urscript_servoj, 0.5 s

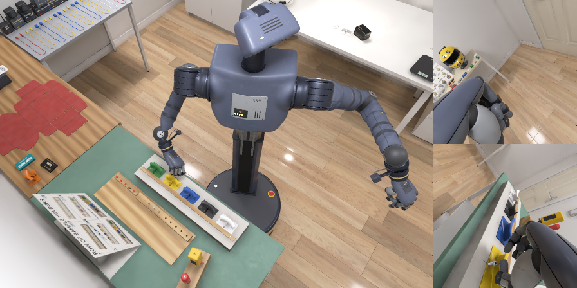R joints -53 12 23 106 -90 48 55, 176 -325 92, 38 -8 -92, 50 86 13, 5, tips 17 32 106, 18 61 108, 7 43 74, -10 41 66, -22 39 60. L joints -44 42 53 125 40 -75 36, 302 565 343, 0 0 -100, -75 -67 0, 0, tips 21 -44 80, 18 -47 124, 6 -44 74, -10 -40 66, -22 -38 60. Torso joints 941. Base. Camera 836 36 1444, -53 -12 -84, -17 98 -3
servoj([-0.9296, 0.2107, 0.4071, 1.8462, -1.5730, 0.8293, 0.9605]) # right
rq_move(242) # right
set_thumb([0.017, 0.032, 0.106]) # right
set_index([0.018, 0.061, 0.108]) # right
set_middle([0.007, 0.043, 0.074]) # right
set_ring([-0.010, 0.041, 0.066]) # right
set_little([-0.022, 0.039, 0.060]) # right
servoj([-0.7728, 0.7336, 0.9169, 2.1777, 0.6999, -1.3050, 0.6219]) # left
rq_move(255) # left
set_thumb([0.021, -0.044, 0.080]) # left
set_index([0.018, -0.047, 0.124]) # left
set_middle([0.006, -0.044, 0.074]) # left
set_ring([-0.010, -0.040, 0.066]) # left
set_little([-0.022, -0.038, 0.060]) # left
set_torso([0.941])
set_base([0.000, 0.000, 0.0000])

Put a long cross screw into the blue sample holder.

servoj([-0.7832, 0.3163, 0.4257, 1.8789, -1.8451, 0.7955, 1.5313]) # right
rq_move(238) # right
set_thumb([0.017, 0.032, 0.107]) # right
set_index([0.018, 0.063, 0.108]) # right
set_little([-0.021, 0.039, 0.060]) # right
servoj([-0.7717, 0.7352, 0.9154, 2.1771, 0.6993, -1.3058, 0.6231]) # left
set_thumb([0.022, -0.044, 0.080]) # left
set_index([0.017, -0.049, 0.125]) # left
set_middle([0.006, -0.043, 0.074]) # left
set_ring([-0.010, -0.040, 0.067]) # left
set_little([-0.023, -0.039, 0.060]) # left
set_base([0.000, 0.000, 0.0004])
